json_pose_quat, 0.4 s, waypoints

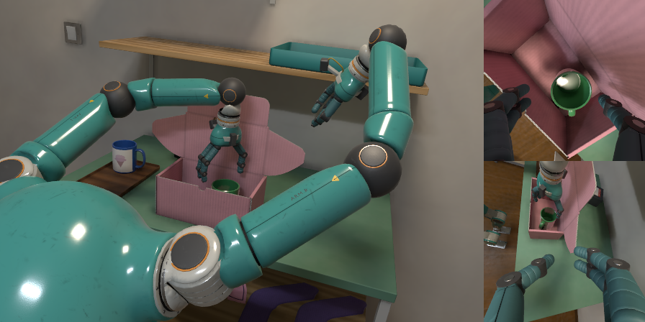R 574 -256 350, 21 54 -81, 93 16 34, 29, tips 0 -24 146, 12 22 147, -12 22 147. L 536 -20 143, 6 7 -100, 86 -51 1, 104, tips 0 61 145, 12 -60 147, -12 -60 147. Base. Camera -338 -497 595, 83 40 -38, 46 -88 9
{"right": {"position": [0.574, -0.256, 0.350], "rotation": [0.088, -0.578, -0.757, -0.292], "gripper": 0.029, "thumb": [0.000, -0.024, 0.146], "index": [0.012, 0.022, 0.147], "middle": [-0.012, 0.022, 0.147]}, "left": {"position": [0.536, -0.020, 0.143], "rotation": [0.018, -0.869, -0.492, -0.043], "gripper": 0.104, "thumb": [0.000, 0.061, 0.145], "index": [0.012, -0.060, 0.147], "middle": [-0.012, -0.060, 0.147]}, "base": [0.000, 0.000, 0.000]}

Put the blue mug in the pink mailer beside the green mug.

{"right": {"position": [0.574, -0.255, 0.350], "index": [0.012, 0.023, 0.146], "middle": [-0.012, 0.023, 0.146]}, "left": {"position": [0.475, 0.120, 0.163], "rotation": [0.027, -0.783, -0.620, -0.043], "gripper": 0.105, "thumb": [0.000, 0.062, 0.145], "index": [0.012, -0.061, 0.147]}}
